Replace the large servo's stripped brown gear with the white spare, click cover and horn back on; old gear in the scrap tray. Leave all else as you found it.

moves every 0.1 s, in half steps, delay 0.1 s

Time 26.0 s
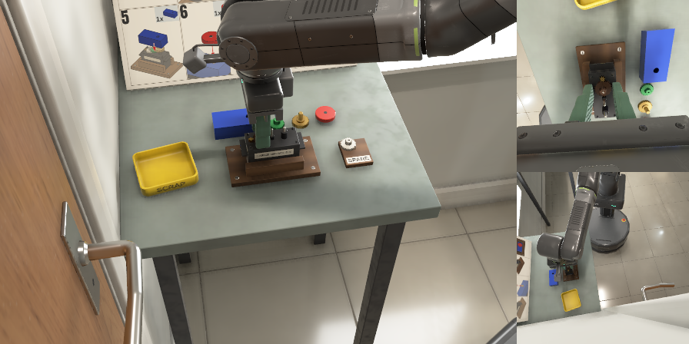C548 R497668419500600500485500599026e576576383

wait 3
R503498499
hold
hold
R503486499
R499474497
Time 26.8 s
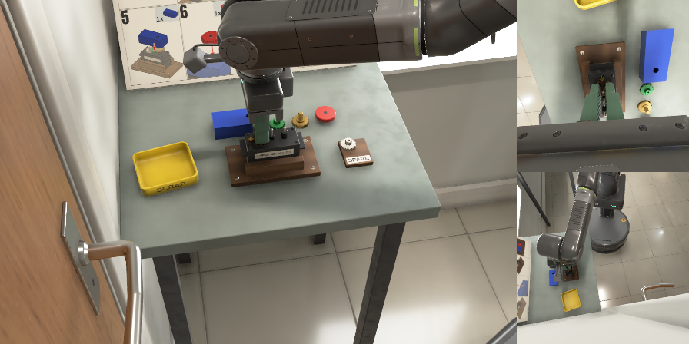C548 R497668419500600500485500599007e576576383

R484462495
R463460492501500503500
R432482490506500510500
R409510488512500519500
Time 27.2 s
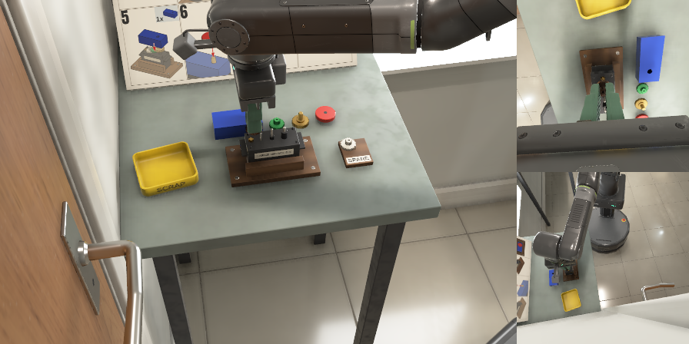C548 R493661419500600500486500599007e575577382

R400526488517500522500
R407532489516500521500
R429538491510500515500
R457538493
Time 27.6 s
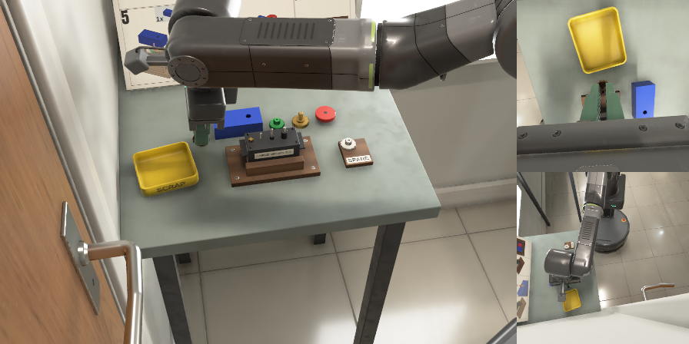C548 R472666416486599511486488598007e566589379

R481522496
hold
hold
hold
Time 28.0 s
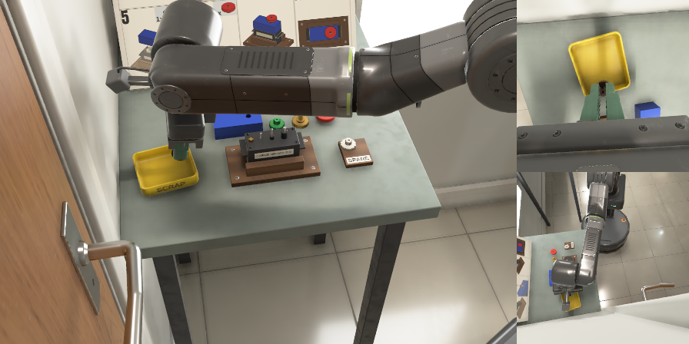C548 R466671415483598512487485598007e562595378

R495518501
R487534502
R489538503
R496528502
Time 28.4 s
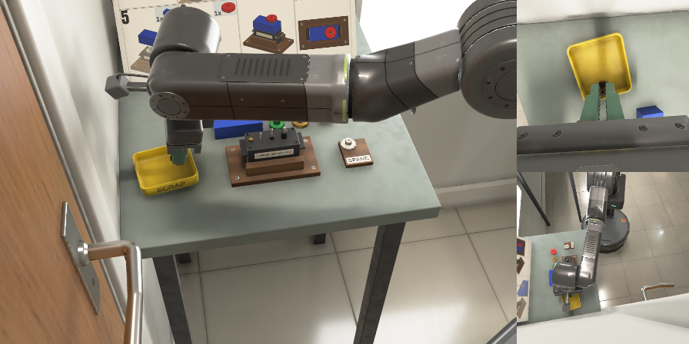C548 R465675416484598512487486598007e560599378

R499520502
R499512502500500500515
hold
hold
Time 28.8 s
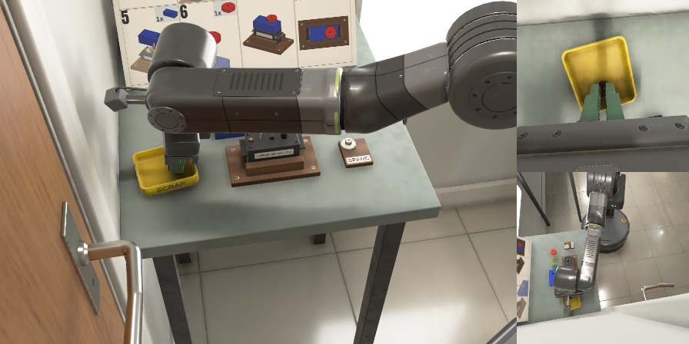C548 R464680416484598512487486598007e559602379

hold
hold
hold
R503472499500500500506
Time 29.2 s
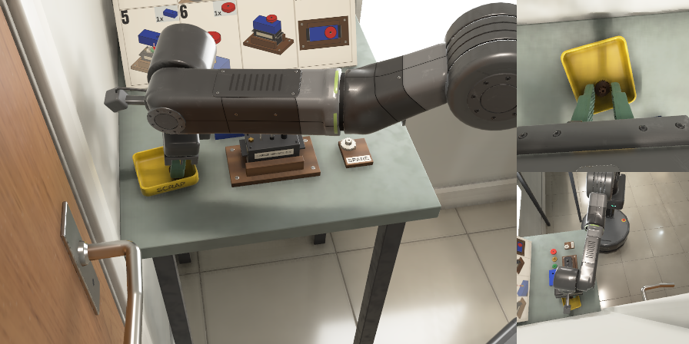C548 R464680416484598512487486598022e559602379

R509444501
R536432505498502499500
R571436509495506497500
R590446513494510494500
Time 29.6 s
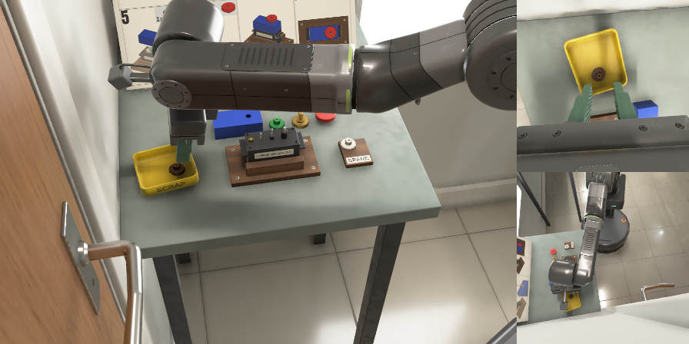C548 R469669417485598511488487598028e562595379

R599460514495512492500
R602476516493512491500
R605484515492514490500
R605492515492514490500
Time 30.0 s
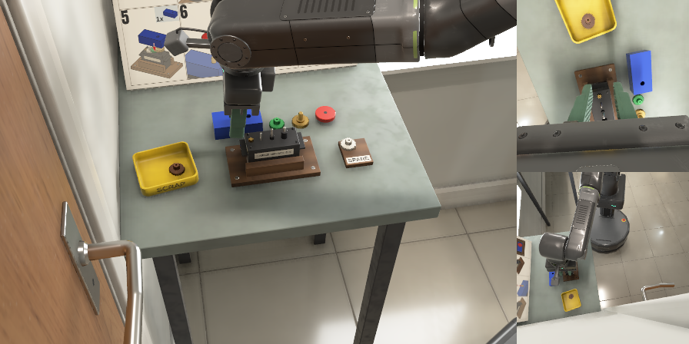C548 R491662420490599508496492600028e576576381

R605496515493514491500
R605504515493514491500
R605512515492512493500
R600524515494510494500
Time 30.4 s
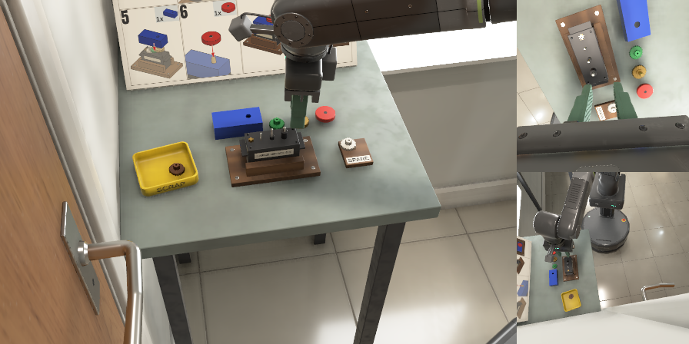C548 R514662424496600503507498600028e588564383

R591534514495508492500
R564546510
R535548504
R516530500
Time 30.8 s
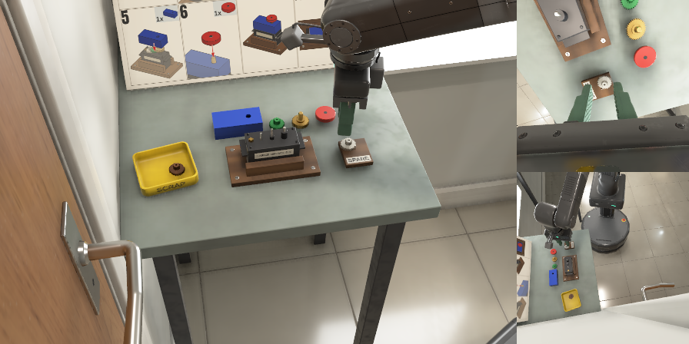C548 R530671427500600500511500599028e595559385

hold
hold
hold
R501516498
R500532500
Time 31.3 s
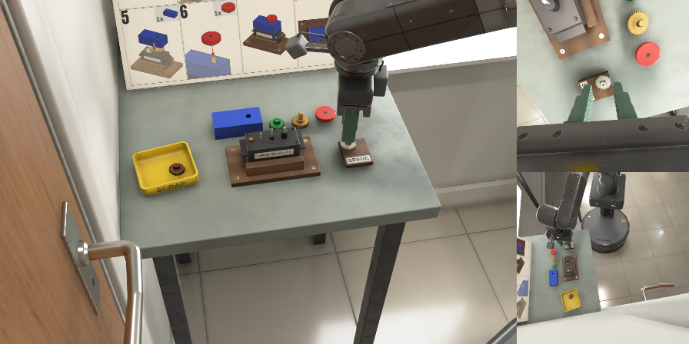C548 R531674427500600500511500599028e594560386

R500530500
R501518498
R503508499
hold
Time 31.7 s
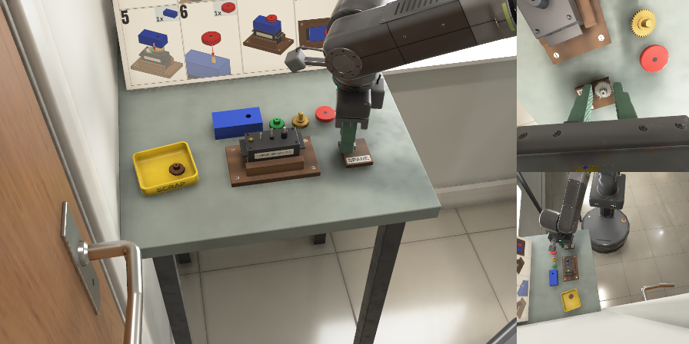C548 R531680427500600500511500599028e592562387

R501498498
R501498498500500500472
hold
hold
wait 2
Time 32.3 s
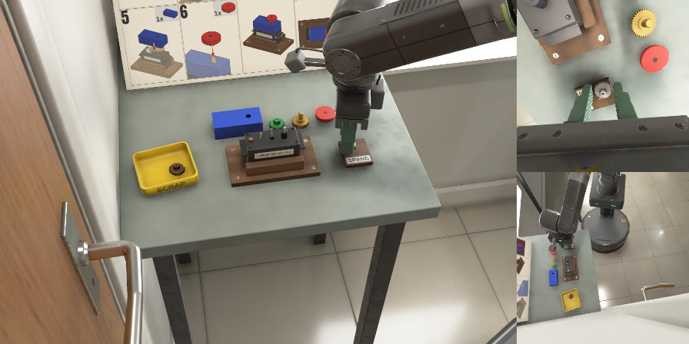C548 R531680427500600500511500599025e591563387

hold
hold
hold
R501474498
R497448498
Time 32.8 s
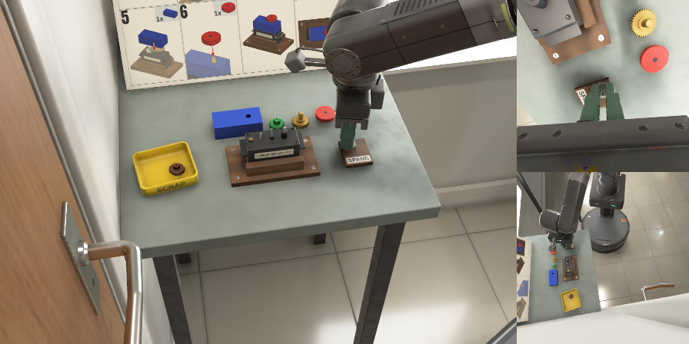C548 R531679427501600500511500599007e591563387

R476432493500494500500
R452430488500488500500
R431440483500484500500
R419456480500482500500
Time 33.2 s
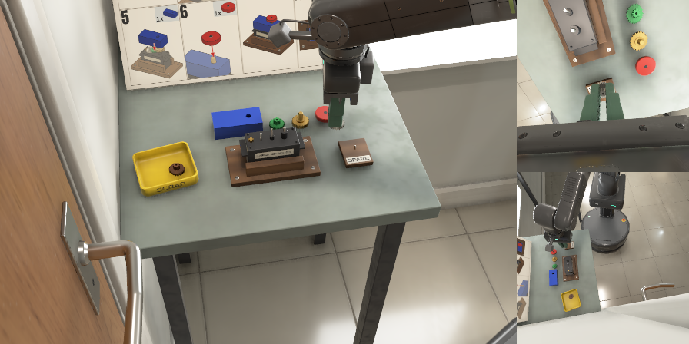C548 R524665425500600500505500600007e594560385

R411470478500480500500
R411480478499480502500
R419496480499482502500
R432508485502486501500
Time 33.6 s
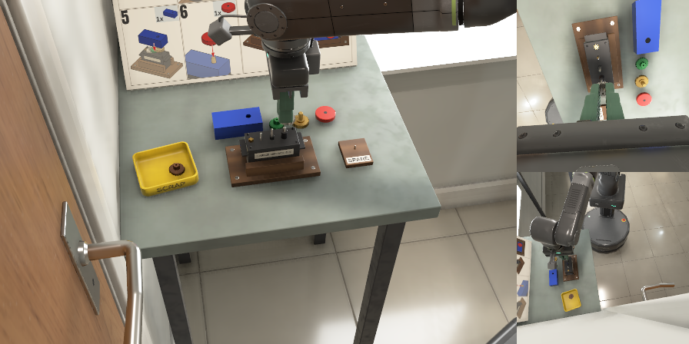C548 R504659421501600499490501599007e584568383

R461518491
R490518497499498502500
R503510499
hold
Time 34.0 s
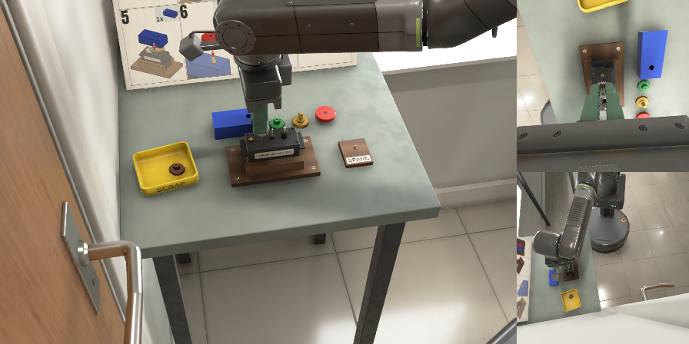C548 R497663419500600500485500599007e577575383

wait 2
R503500499
R500504500
R500506500
R503508499
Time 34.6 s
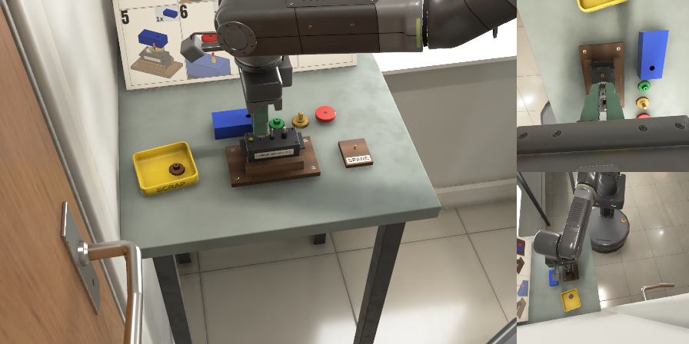C548 R497664419500600499485501599007e577575383

R503506499
R503508499
R503508499
R503508499
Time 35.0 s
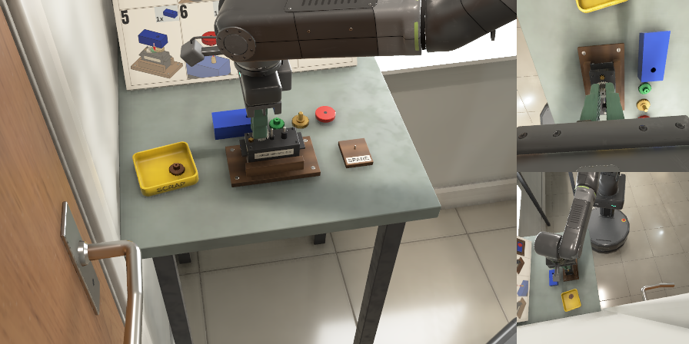C548 R496665419500600500485500599007e576576383

R503508499
R503508499
R504506498
hold
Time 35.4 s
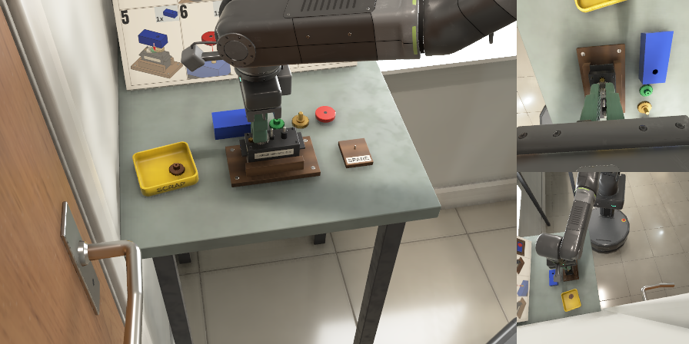C548 R496667419500600500485500599007e576576383

hold
R503498499500500500500
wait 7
R503498499500500500521
hold
hold
hold
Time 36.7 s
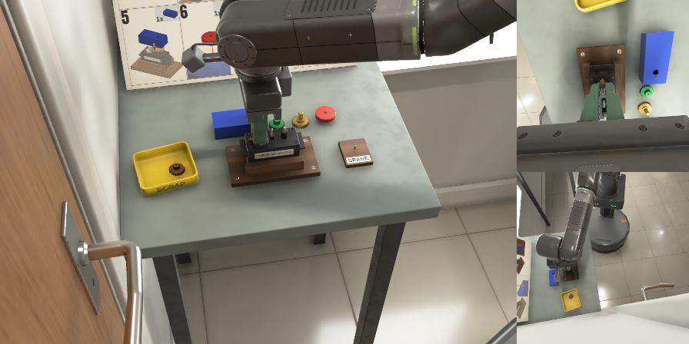C548 R496668419500600500485500599018e576576383

R501498498500500500514
R501486498
R503468499
R509462519
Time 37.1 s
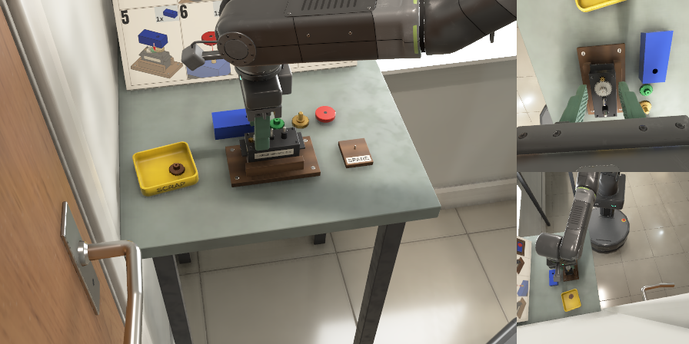C548 R497666419500600499485501599042e576576383

R518470552
R525492573
R527518576
R524544565
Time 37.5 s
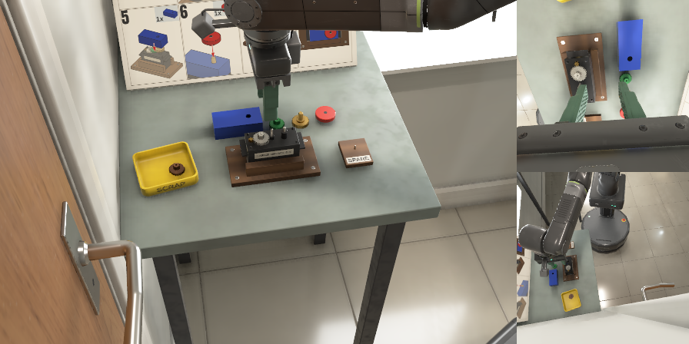C548 R500662431500600499485501599042e578575388

R517562550
R512564530
R506554513
R503532502
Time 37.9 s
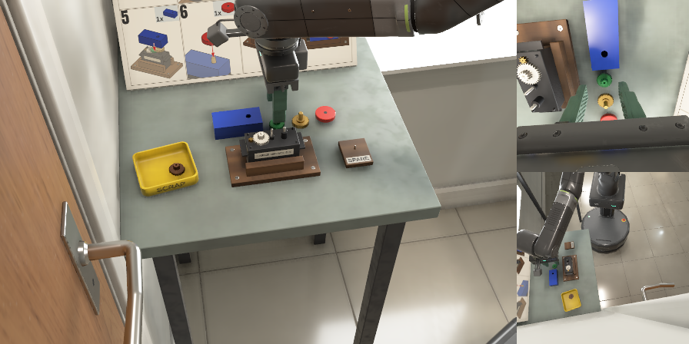C548 R504675441500600499485501599042e576580395

R503512499
hold
hold
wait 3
R500498496
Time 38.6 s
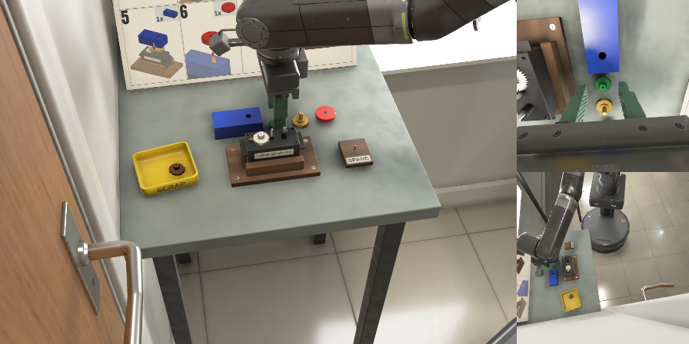C548 R504678441500600499485501599042e575582395

hold
hold
hold
R502510501
R502524501
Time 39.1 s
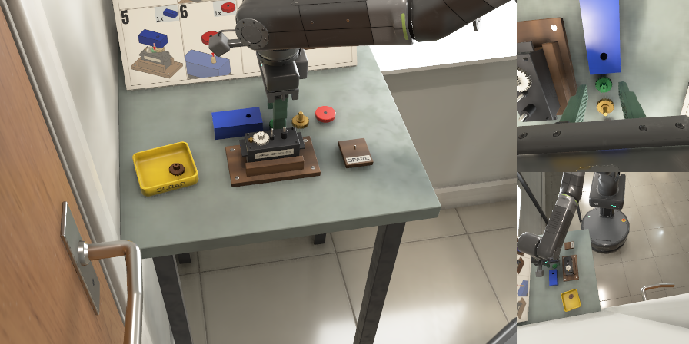C548 R504678441500600499485501599042e575582395

R501524498
R501512498
R501504498
hold
